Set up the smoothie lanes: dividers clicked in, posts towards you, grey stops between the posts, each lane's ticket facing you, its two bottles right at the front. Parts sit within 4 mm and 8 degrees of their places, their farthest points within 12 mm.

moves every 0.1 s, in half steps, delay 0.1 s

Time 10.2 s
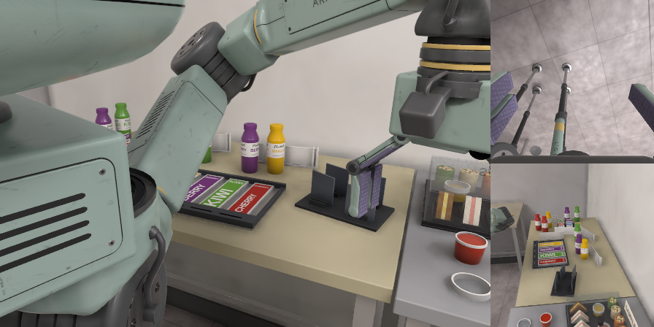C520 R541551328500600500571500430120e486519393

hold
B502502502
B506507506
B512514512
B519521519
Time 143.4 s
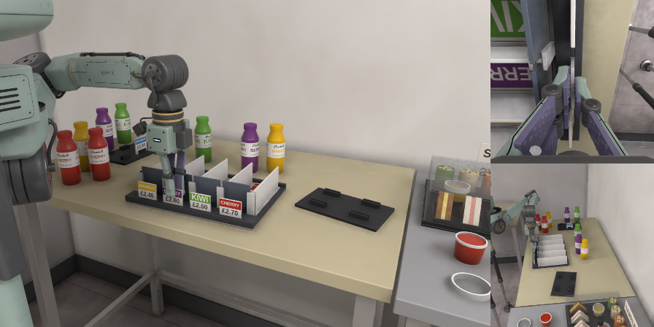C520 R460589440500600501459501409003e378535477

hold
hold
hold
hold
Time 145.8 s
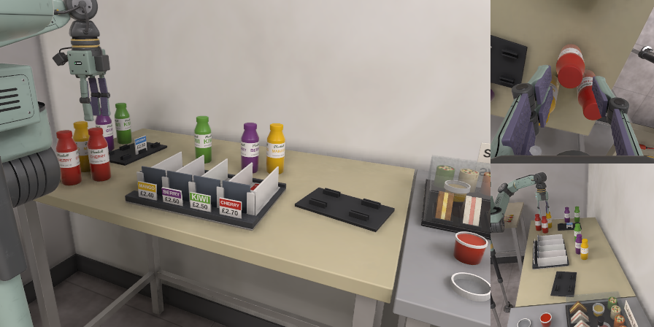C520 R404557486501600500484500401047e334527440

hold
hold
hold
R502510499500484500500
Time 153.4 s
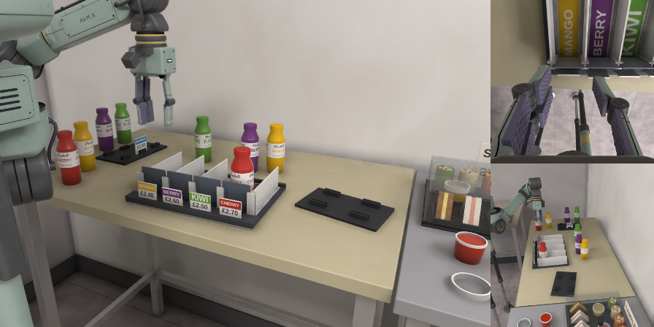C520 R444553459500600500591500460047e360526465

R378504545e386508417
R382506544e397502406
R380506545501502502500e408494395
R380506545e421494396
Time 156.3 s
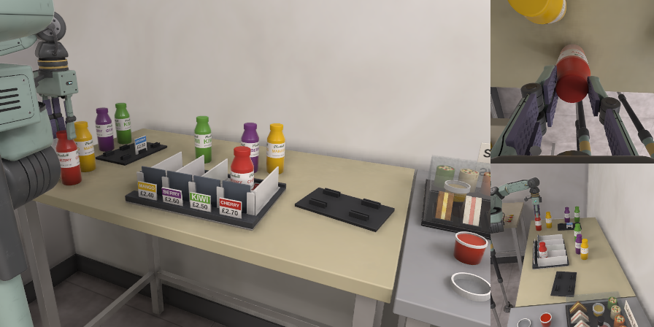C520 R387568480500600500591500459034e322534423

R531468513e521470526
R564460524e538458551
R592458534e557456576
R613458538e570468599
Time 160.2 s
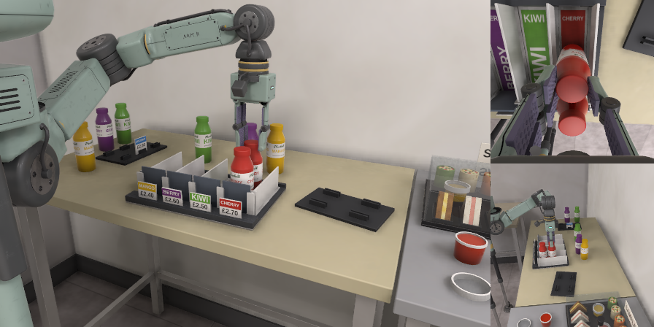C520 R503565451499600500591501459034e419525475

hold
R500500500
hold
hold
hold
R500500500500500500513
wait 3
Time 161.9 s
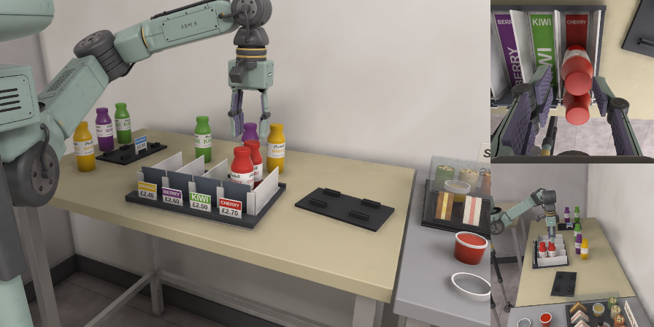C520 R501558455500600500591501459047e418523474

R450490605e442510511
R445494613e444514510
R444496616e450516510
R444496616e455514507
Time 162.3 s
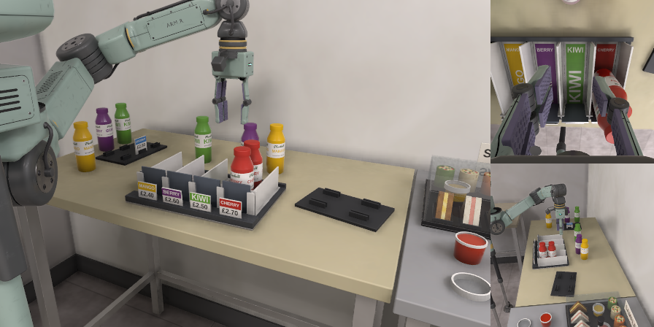C520 R489556480500600500591500459047e404526477

R445498615e463512504
R444500618e468510502
R444500616
R446502611502500499500
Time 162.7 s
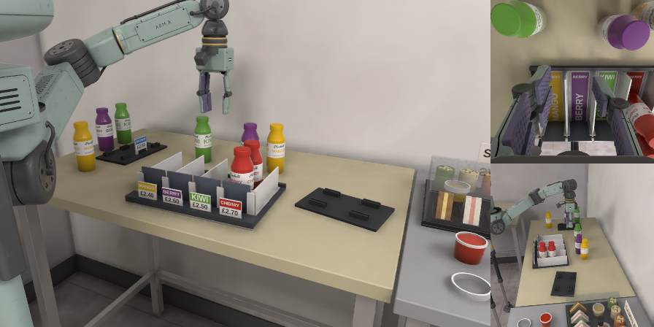C520 R477555505500600499591500459047e398528478

R454506594
R467508572
R481508544
R493506520
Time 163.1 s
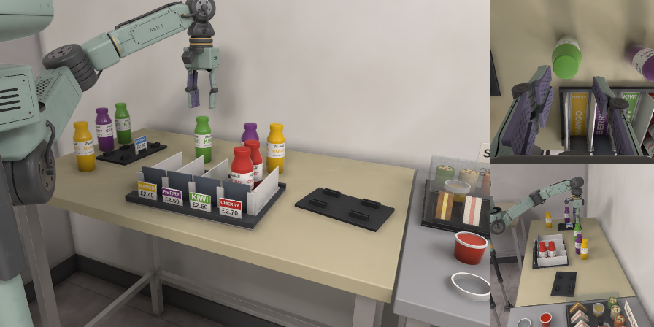C520 R470557520500600499591499459047e397530479

hold
hold
hold
R500520500e492504501
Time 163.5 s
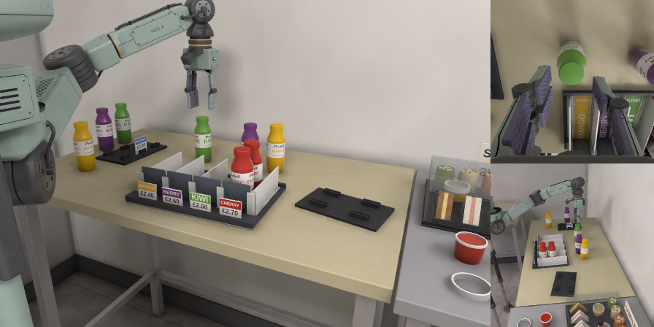C520 R469557521500600500591500459047e397531479

R498542501e487514505
R498552501e483524507
R500546500500500500483e488524507
R500528500e493514505
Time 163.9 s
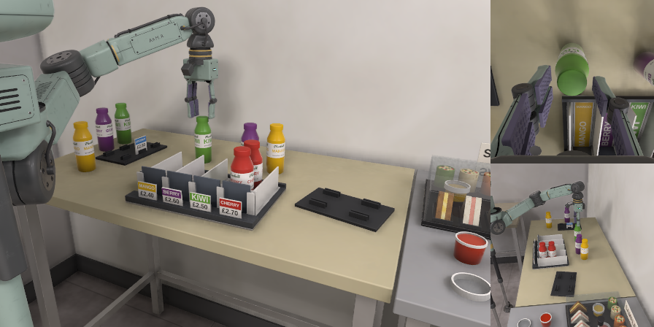C520 R469565521500600500591500459047e395534480

hold
hold
hold
hold
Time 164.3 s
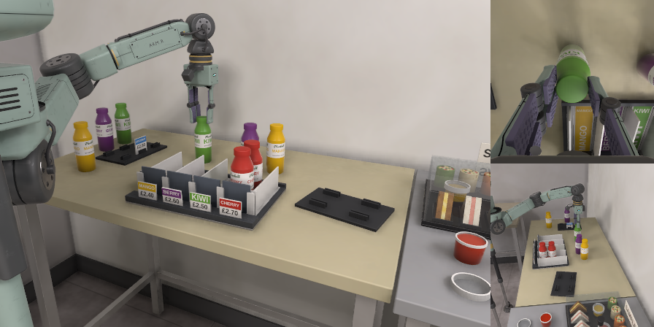C520 R469568521500600500591500459034e394535480

R500498500500500500493
R500498500500500500504
R499494498
R502476495
R506454489
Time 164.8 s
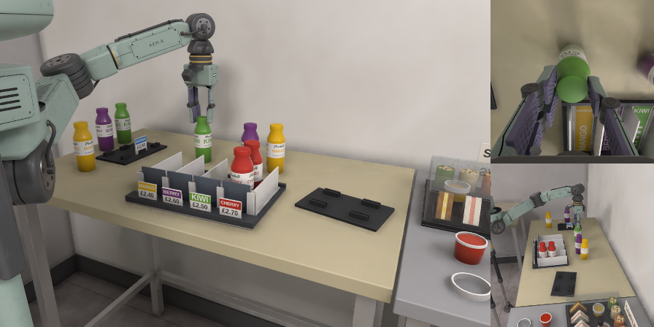C520 R469568521500600500591500459034e394535480

R518434469
R529424445e524458486
R540432419e522458485
R542448403e518466486
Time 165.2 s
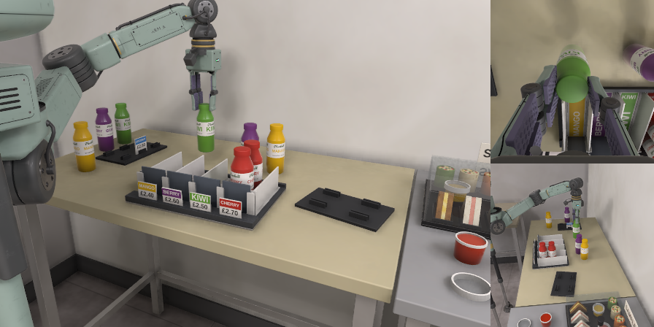C520 R472555515500600500591500459034e397529478

R541460393e513472488
R536468386e511476489
R529474380e509478490
R521482377e506480489
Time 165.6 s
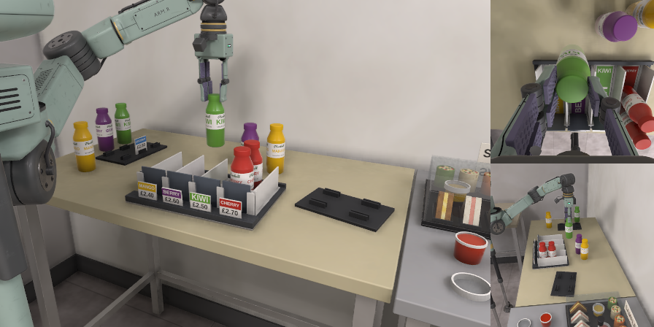C520 R482546490500600501591501459034e401522475

R513488378e502480488
R505494379e500480489
R497504376e496482491
R490516385e493490494
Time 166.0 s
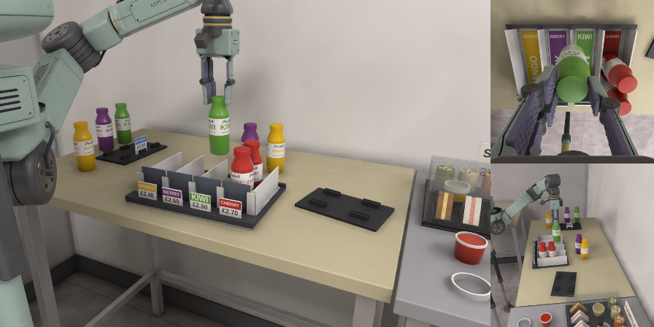C520 R484544467500600501591501459034e401518473

R486536408e491500499
R488548438e491510506
R493546468e492514507
R497534488e495514509
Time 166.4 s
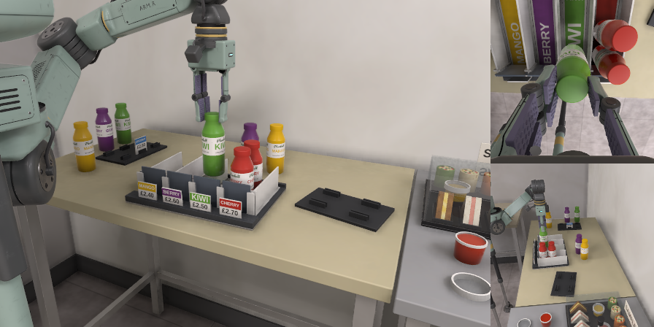C520 R481552447500600501591501459034e400518473

R499518498e498508505
Re499504503
hold
hold
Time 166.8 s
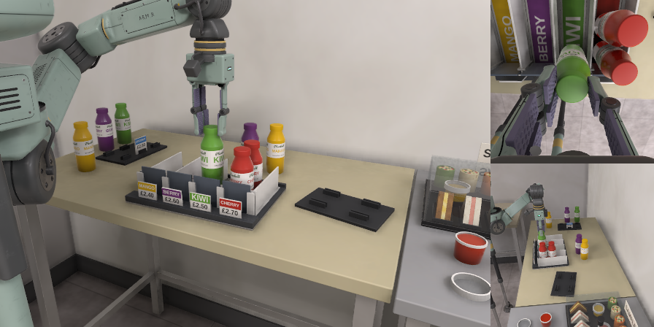C520 R481555446500600500591500459034e399519474

hold
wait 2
R503518501
R503538503
R503544501497500499500
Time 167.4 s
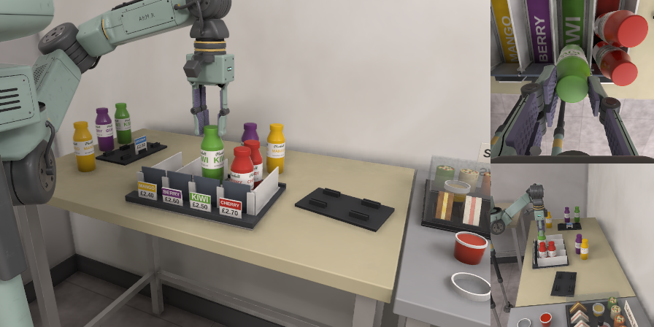C520 R481557446500600500591500459034e399520474

R500536500
R500524500500500500500
R500516500e497500499
R500508500
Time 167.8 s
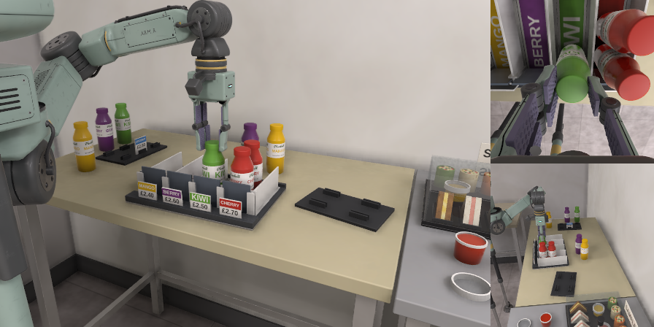C520 R482565446500600500591500459034e399524476

hold
hold
R500500500
hold
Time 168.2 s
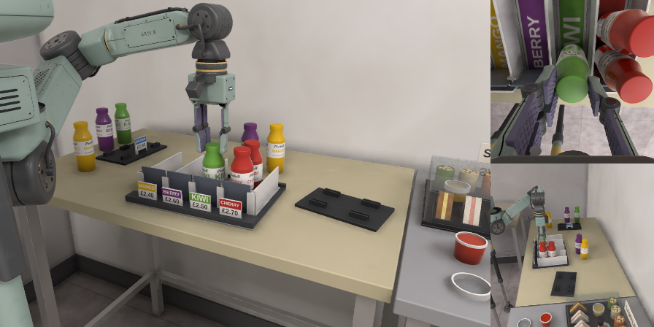C520 R482565446500600500591500459034e399523476

hold
hold
R500498500
hold
hold
hold
R500500500500500500513
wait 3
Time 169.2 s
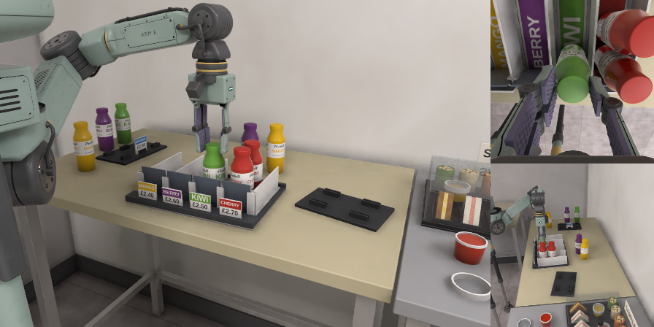C520 R482565446500600500591500459041e399523476

R500496500
R500482500
R502466504
R506464521
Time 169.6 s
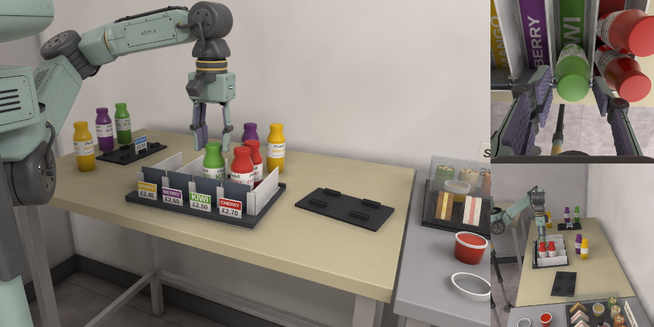C520 R482563446500600500591500459047e399522475

R517472541
R529480570
R537484591e523506504
R541490606e529506503
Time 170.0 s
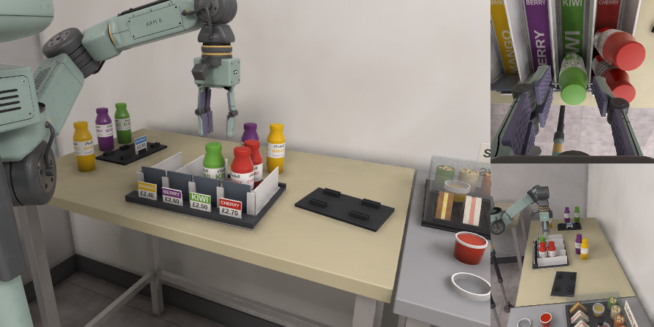C520 R485557455500600500591500459047e401522475

R544492614e538508502
R545496616e544510502
R547498615e552510500
R545502609e558508498
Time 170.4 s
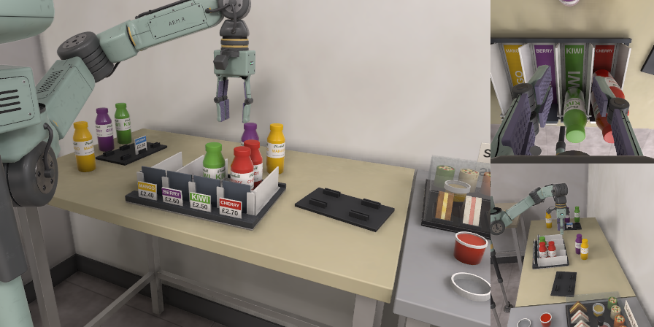C520 R495555481500600499591500459047e412525476

R540506598e554508495
R528510575
R519510551
R510508524
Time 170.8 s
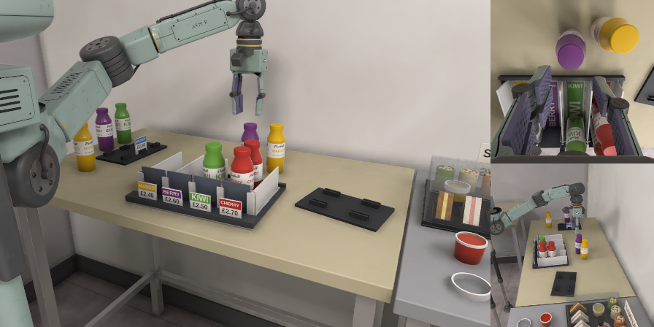C520 R503556499499600499591500459047e422527475

hold
hold
hold
R501502502
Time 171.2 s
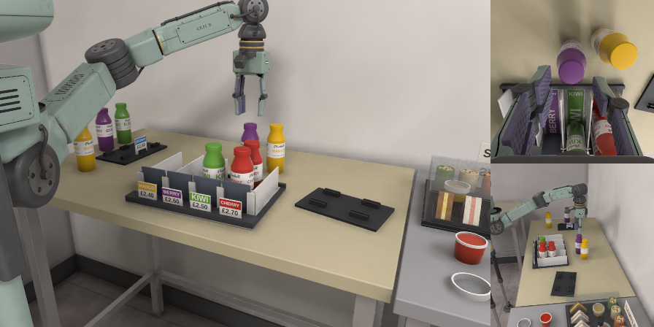C520 R503557501500600500591500459047e423527475

R501520502
R499542503
R499552503
R498546501502500499482
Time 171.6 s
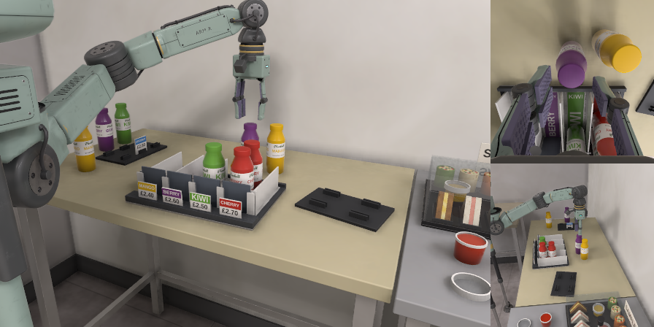C520 R503561501500600500591500459047e422529476

R499526498
R500510500
hold
R500500500
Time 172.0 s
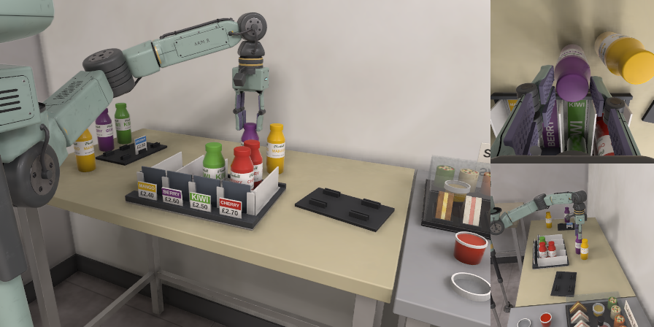C520 R503568501500600501591500459037e420532478

hold
hold
R500500500498500501493
R500496500498500501504
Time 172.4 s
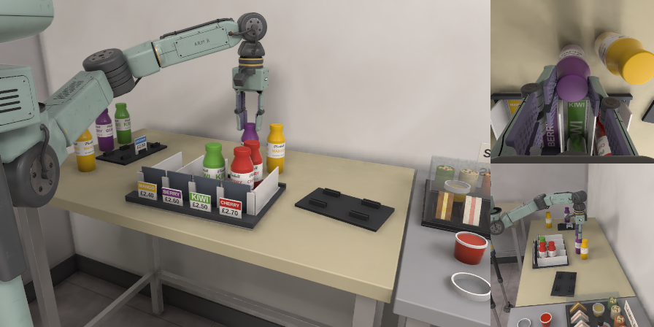C520 R503568501500600501591500459034e420533478

R499476498e503482492
R496452495
R485430480
R473420466
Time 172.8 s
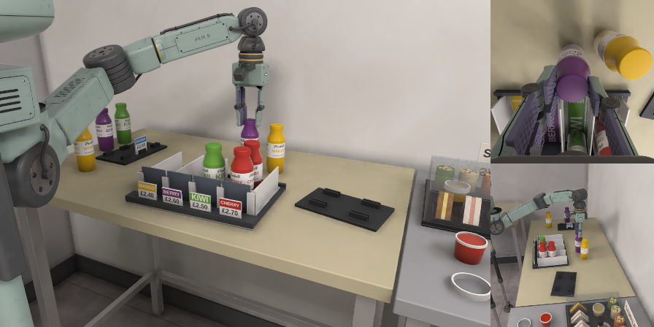C520 R503563501500600500591500459034e420530477

R456424445e456458488
R442440426e435462490
R432460413e424474494
R427476405e420484496
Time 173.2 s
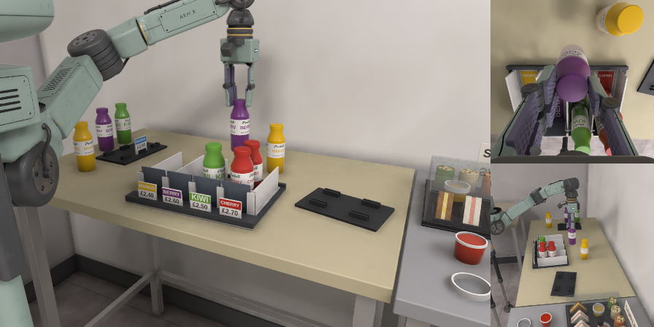C520 R494548490500600501591500459034e412522475

R423488402e420490494
R423496402e423494492
R424504404e427498491
R428512408e432502491
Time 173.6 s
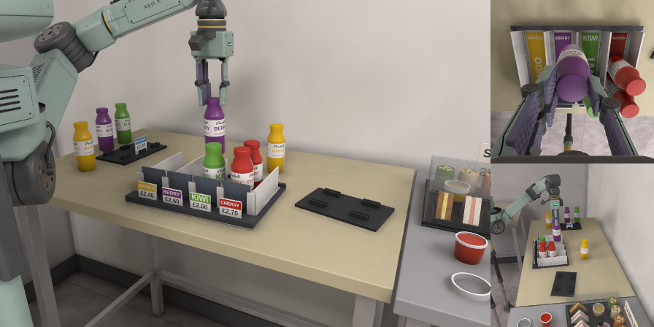C520 R479545470500600501591500459034e395519473

R443528428e448510495
R460542449e459518500
R478544472
R494534490
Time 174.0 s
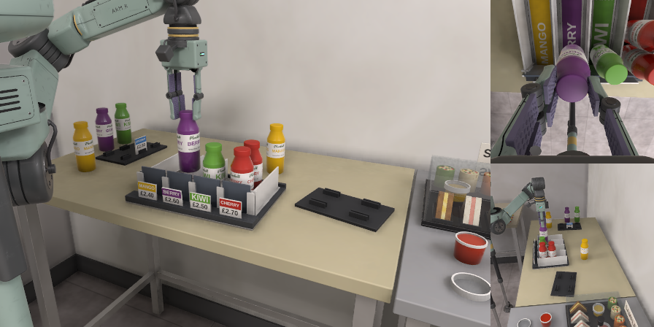C520 R467551455500600501591500459034e383520472

R499518498
hold
hold
hold
